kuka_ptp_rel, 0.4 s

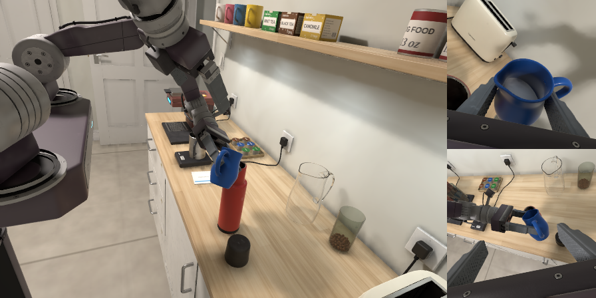R joints 20 -18 134 49 51 108, 372 -139 513, 53 43 -73, 45 -87 -19, 110. L joints -3 66 91 89 70 59, 485 -79 291, 7 -95 -31, -80 -24 54, 71. Torso joints 887. Camera 214 -605 647, 38 80 -46, 92 -38 11

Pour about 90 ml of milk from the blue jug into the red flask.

L: PTP_REL {A1 1.87, A2 5.00, A3 -6.99, A4 -1.08, A5 7.34, A6 9.32}
L: GRIP(54.9)
